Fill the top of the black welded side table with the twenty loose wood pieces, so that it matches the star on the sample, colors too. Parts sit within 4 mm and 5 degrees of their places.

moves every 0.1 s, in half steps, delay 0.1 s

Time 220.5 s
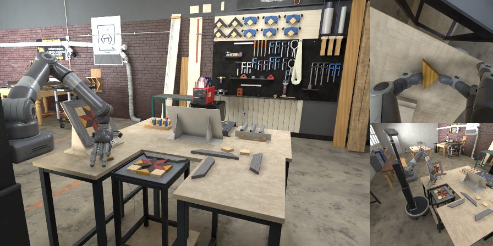C514 R389632571499600493498493400033t500470658i530610668m500526659r470611667e313502587

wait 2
Rm500499500
Rt500499500m500501500
Rt500498500m500502500
Rt500497500m500503500
Rt500497500m500503500
Ri500504497r500504497
Ri500509494r500509493
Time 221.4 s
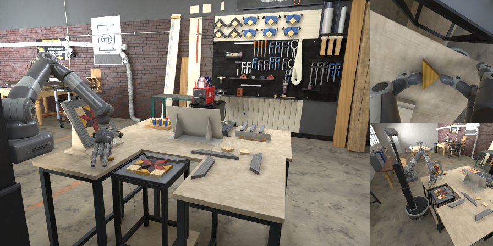C514 R390633570500600493498493400039t500468658i530610668m500529660r470611668e314502587

Ri500510493m500501500r500511492
Ri500509493r500509493
Ri500506495r500506495
hold
Ri500502498
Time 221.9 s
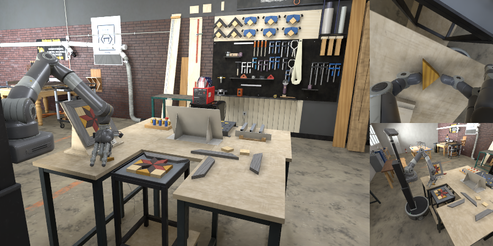C514 R390633570500600493498493400041t500467657i530623658m500530660r470624658e314502587

Ri500501499r500501499
R500492500i500501499
R500476500
R500468500
R500474500
R500484500
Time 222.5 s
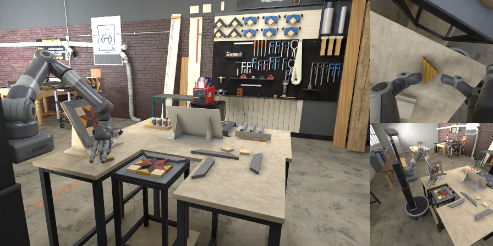C514 R390627570500600493498493400041t500467658i530624657m500531660r470625657e312499585

hold
hold
hold
R500488500500492500500m500501500e492496496
R500478500500480500500e495482486
R500486500501464502500e510470480
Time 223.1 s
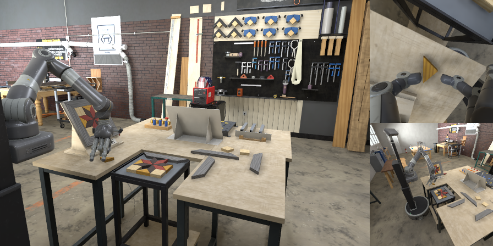C514 R390625570500600493501493400041t500467658i530624657m500531660r470625657e311497583

R500496500502448503500e523466477
R500500500502440503500
R499500498502440503500
R499500498502440503500
R502500499502438503500
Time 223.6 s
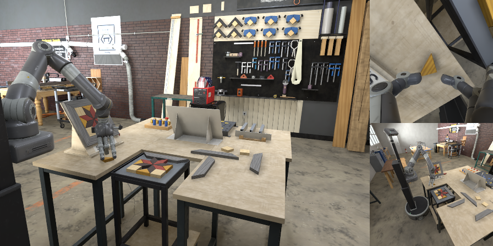C514 R390623570500600495548496412042t500467658i530624657m500531660r470625657e316488577

R502500499502438503500
R500500500502440503500
R500500500503440500500
R500500500503438500500
R500500500503438500500
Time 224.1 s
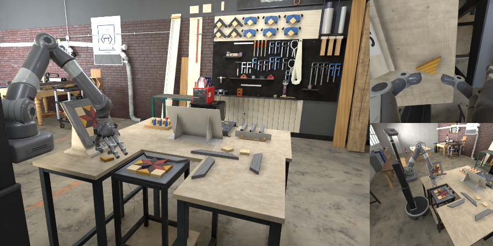C514 R390623570500600498589499455042t500467658i530624657m500531660r470625657e325480568

R500500500503440500500
R499500498503440500500e523484475
R499500498503440500500
R500500500503440500500
R502500499503438500500
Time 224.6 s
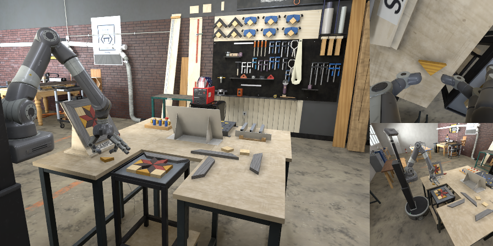C514 R390624570500600501599500514042t500467658i530624657m500531660r470625657e333474561

R499502498502438499500
R500500500503440498500
R500500500503440498500
R502500499502440499500
R500500500502440499500
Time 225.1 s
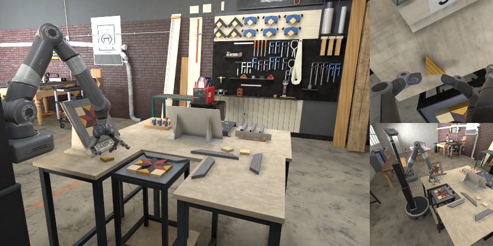C514 R390624570501600503573497568042t500467658i530624657m500531660r470625657e340470553

R500500500503440498500
R499500498503442498500e517494479
R500500497503446498500
R500500500503454498500
R500500500502464499500
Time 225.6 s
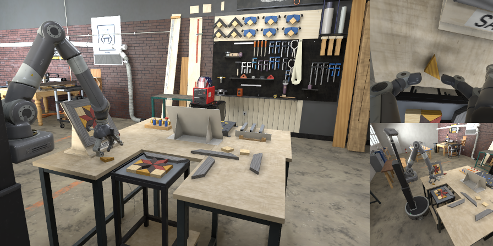C514 R390624570500600506523494597042t500467658i530624657m500531660r470625657e346469547

R500500500502476499500
R500500500502484499500
hold
hold
hold
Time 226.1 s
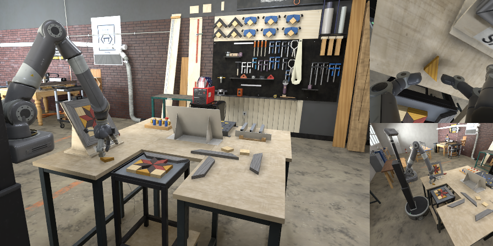C514 R390624570500600507501493600042t500467658i530624657m500531660r470625657e348468544

hold
hold
R500512500
R501526502497500500500
R501530502
R500530503
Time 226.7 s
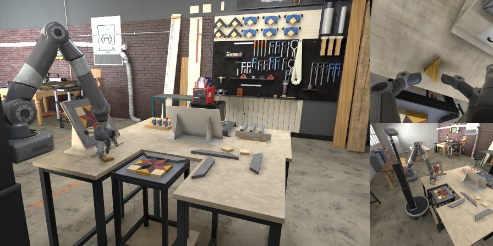C514 R390628570500600506501494600042t500467658i530624657m500531660r470625657e350470546

R500524500
R502518499
R500508500
hold
hold
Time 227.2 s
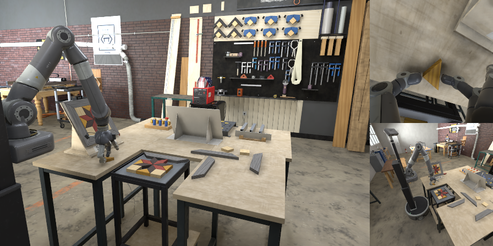C514 R390633571500600506501494600042t500467658i530624657m500531660r470625657e354473549

hold
Rt500505500m500496500
Rt500506500m500495500
R500500500502502499500
Rm500495500
Rt500499500i500499501m500498499r500499501
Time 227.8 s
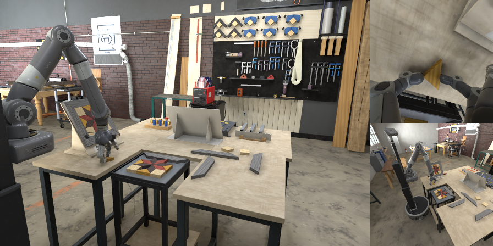C514 R390633571501600507502493600034t500471658i530624657m500528660r470625657e355473549

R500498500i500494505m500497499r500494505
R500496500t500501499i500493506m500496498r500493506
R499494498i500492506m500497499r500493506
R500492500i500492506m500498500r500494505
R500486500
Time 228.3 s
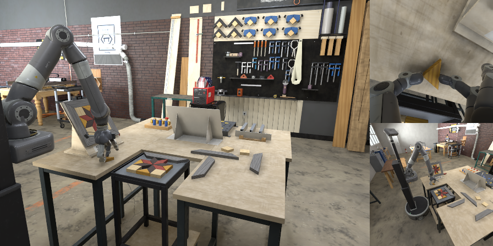C514 R390631570501600507502493600033t500470658i530616663m500526659r470618663e354472548

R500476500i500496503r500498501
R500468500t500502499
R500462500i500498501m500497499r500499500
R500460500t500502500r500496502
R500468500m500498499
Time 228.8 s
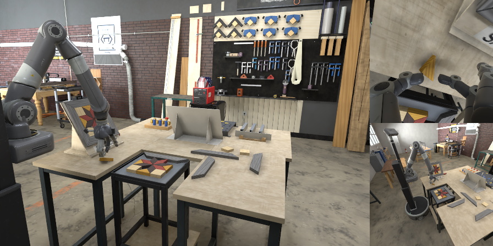C514 R390623570501600507502493600029t500472657i530611668m500524659r470613666e348468544

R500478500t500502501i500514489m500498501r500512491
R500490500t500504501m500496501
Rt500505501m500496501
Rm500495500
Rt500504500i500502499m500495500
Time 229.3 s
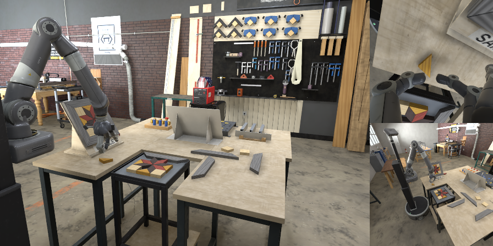C514 R390619570501600507502493600021t500476658i530623657m500520660r470624658e344466541

Rt500504500m500495500
Rt500500499m500499500
Rt500491499m500513500
Rt500487501m500516500
Rt500489501
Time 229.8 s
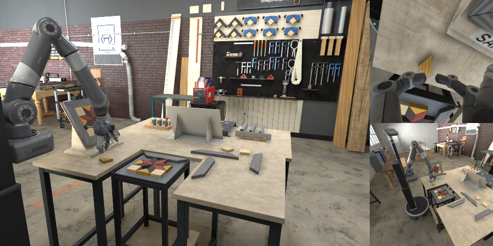C514 R390619570501600507502493600024t500475658i530625657m500522660r470624658e344466542

hold
hold
Rt500499499
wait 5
R499512488500502500500
R499522478
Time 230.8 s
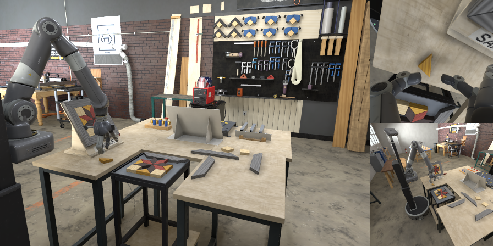C514 R390619570501600507502493600042t500466658i530625657m500531660r470624658e344466542

R498522481501502502500
R499516486
R498508491
R499502496
hold
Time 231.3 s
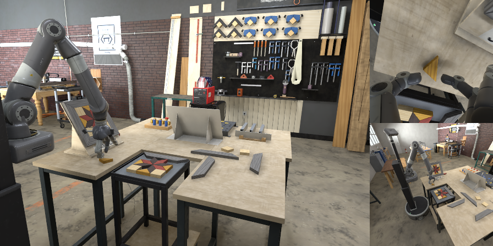C514 R389624566500600507504493600042t500466658i530625657m500531660r470624657e349467542

hold
hold
R501512502498502501500
R500524500
R500530500
R502530499
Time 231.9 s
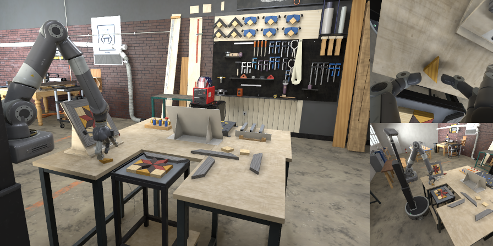C514 R390627566500600506504494600042t500466658i530625657m500531660r470624657e351469544

R500524500
R500516500
R499508498
hold
R500500500
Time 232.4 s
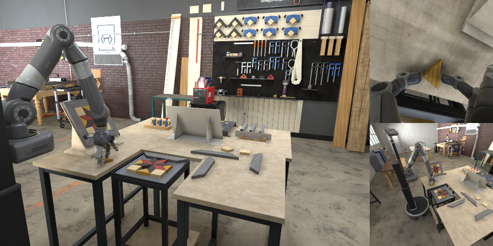C514 R390632566500600506505494600042t500466658i530625657m500531660r470624657e356472546

hold
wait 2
R500500500499500498500t500506500m500495500
R501500502500500497500
Rm500495500
Rt500499500m500499500
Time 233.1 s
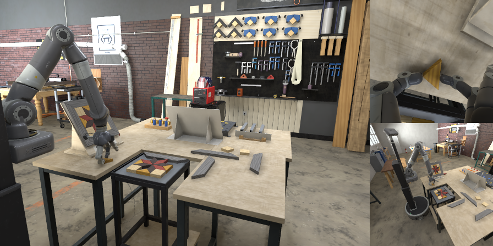C514 R390633566501600507504493600035t500470658i530625657m500528660r470624657e356472546

R500498500t500499500i500498501m500497499r500499501
R498498501t500500499i500496504r500496503
R500496500i500495505m500496499r500495504
R500494500t500502499i500492506r500495504
R500492500t500502500i500495504r500493506
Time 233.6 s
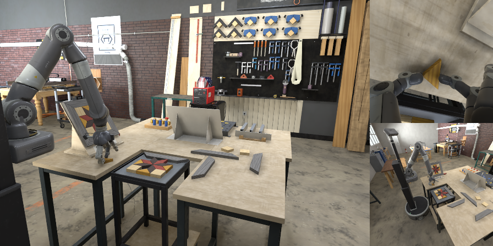C514 R390632566501600507504493600033t500470657i530622660m500526660r470620661e355471546

R499486498r500493506
R500476500m500497499r500496503
R500466500r500501499
R500462500
R500460500
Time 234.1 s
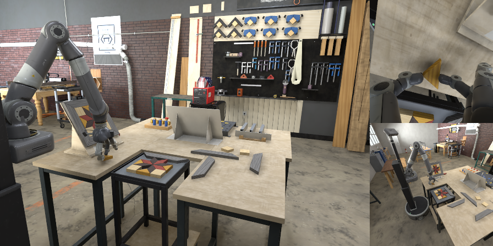C514 R390626566501600507504493600032t500470658i530613667m500526660r470612667e350468543

R500468500
R500478500
hold
R501498502
hold
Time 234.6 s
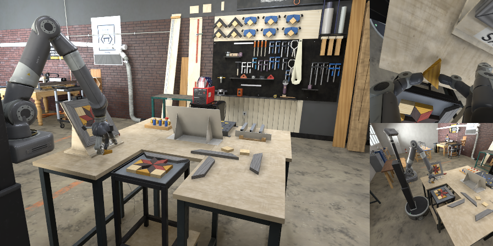C514 R390619566501600507504493600032t500470658i530613667m500526660r470613667e344465539

hold
R518500501498502501500
R541500501498506501500
R568500501500510500500r500505496
R588500503500512500500i500505496e539524525
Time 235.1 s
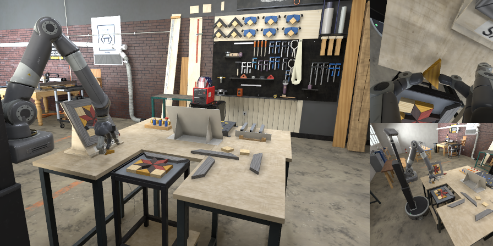C514 R394619566501600506507494600032t500470658i530613667m500526660r470613667e346466541

R598500503500512500500e546530530
R601502504500512500500m500498499r500505496e549534528
R602502502500514500500
R602500502500514500500i500504496
R601500504500512500500
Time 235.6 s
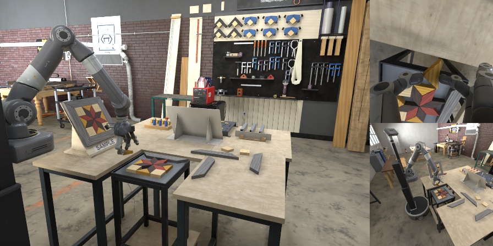C514 R421619567501600505519495598032t500470658i530615666m500526660r470615665e359474548

R601500504500512500500
R601500504500514500500i500505496
R601500504500514500500
R598504503502512499500
R590508502500512497500e547554512
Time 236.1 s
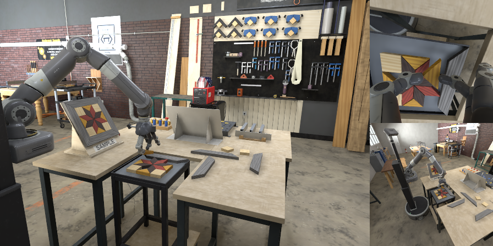C514 R450619568500600504531496595032t500470658i530615666m500526660r470616664e375487553

R570518502499510498500
R547526502502506499500
R524526502
R507520500
R498512501
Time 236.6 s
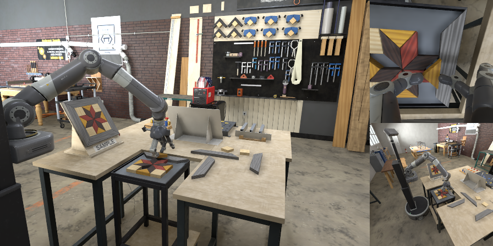C514 R467625569500600505538496592032t500470658i530616665m500526660r470616664e386500555

R498504501499500498500
hold
hold
hold
hold
hold
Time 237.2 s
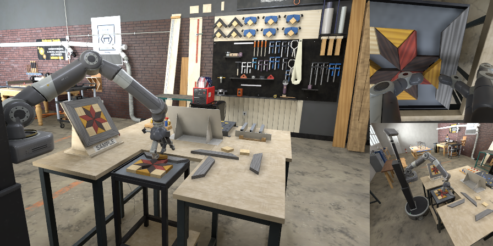C514 R466626569501600504538496592032t500470658i530616665m500526660r470616664e386501555

R499500498500500497500
R499502498501500494500
R500506500
R498510501
R500512500
R500510500
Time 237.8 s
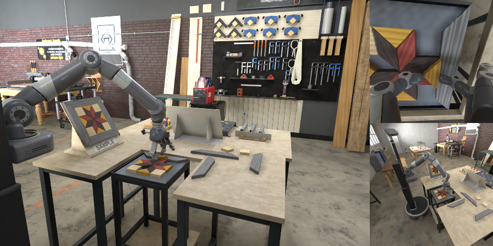C514 R466628569503600505538495592032t500470658i530616665m500526660r470616664e385500555

R500510500
R500510500
hold
hold
hold
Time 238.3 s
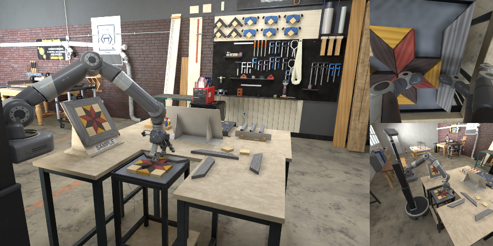C514 R466630569503600505538495592032t500470658i530616665m500526660r470616664e386502556

Rt500501500i500502498m500499500r500502499
Rt500499500i500501500m500499500r500501500
Rt500498500i500501500m500502500
Rt500497500m500503500
Rt500497500i500503498m500505500r500502499
Ri500505496r500506495
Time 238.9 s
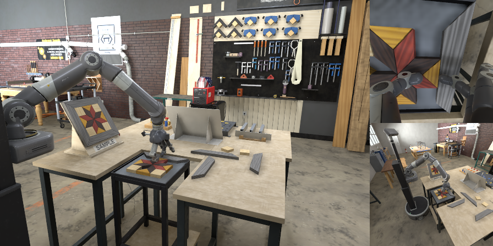C514 R466630569503600505538495592036t500468658i530616665m500528660r470616665e386501556

Ri500506495r500507494
Ri500506495r500506495
Ri500504496
Ri500503497r500502498
Ri500503497
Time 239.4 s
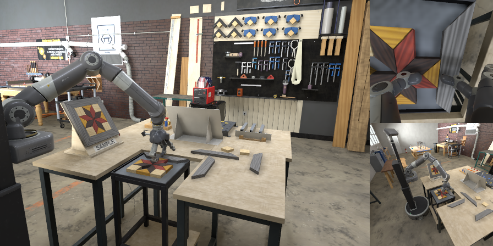C514 R466630569503600505538495592041t500467658i530622660m500531660r470624658e386501556

Ri500505496r500501499
Rr500503497
R500490500t500495503i500503497m500508506
R498472501t500493505
R486458518501500502500t500494504m500506504
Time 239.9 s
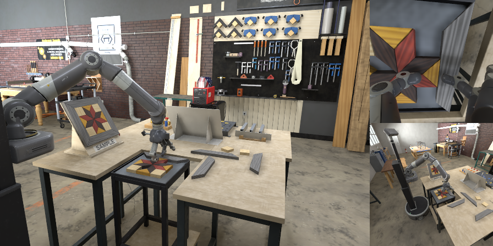C514 R466629569503600505538495592047t500465659i530625657m500535664r470622659e386501555

R471452545502500503500
R458458567501500504500
R451470580501500504500
R446480584502500506500e464494532
R446484584503498508500
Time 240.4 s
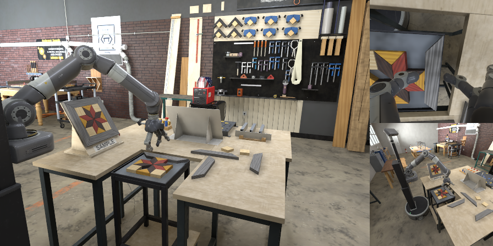C514 R456618585500600506538494592055t500460663i530625657m500538666r470622659e377495559

R447488586503500508500
R446488584502500506500
R446486584502500506500
R446486587502500506500
R446488584502500506500
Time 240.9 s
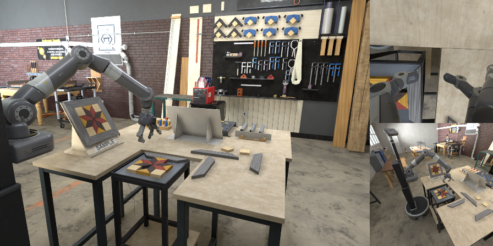C514 R441614609494599508539494592055t500460663i530625656m500538666r470622659e369494566

R447486583502500506500
R446486584503498508500e474512525
R446486584505498506500
R446488584504500505500
R447486586502500506500
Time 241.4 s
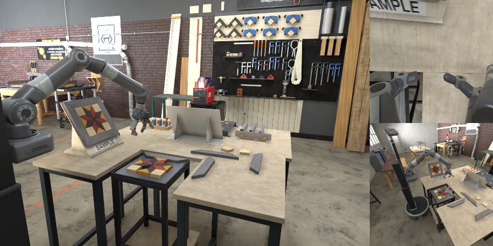C514 R425610632489599511539494592055t500460663i530625656m500538666r470622659e362497573

R446486584503500508500
R446488584505500506500
R447486583504500505500
R446486584502500506500
R447486586503500508500
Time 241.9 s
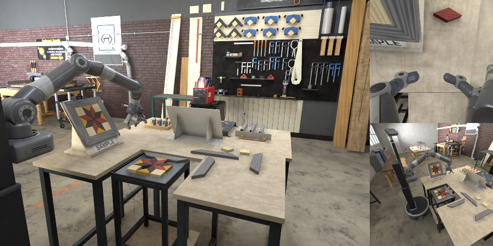C514 R410606656483598512539495592055t500460663i530625656m500538666r470622659e357504580

R446488584505500506500
R445488582505500506500
R442490582503500508500
R440498576504500509500
R432508569505502514500
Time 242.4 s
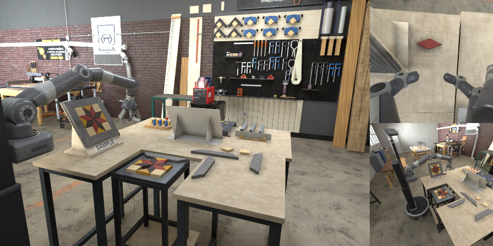C514 R394603680477596514539496592055t500460663i530625656m500538666r470622659e356518588

R426520559507502520500
R423538544509500521500
R432554519508500517500
R446564491504498509500e467474503
R456562478
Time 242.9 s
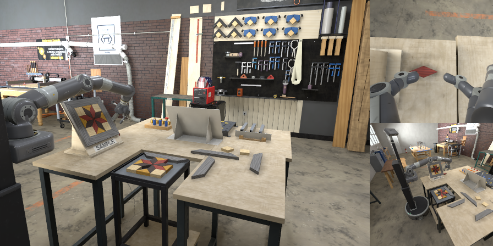C514 R374613691462591519540497592055t500460663i530625656m500538666r470622659e355530592

R463548481503500500500
R473534488
R483522498501500502500
R492514503
hold
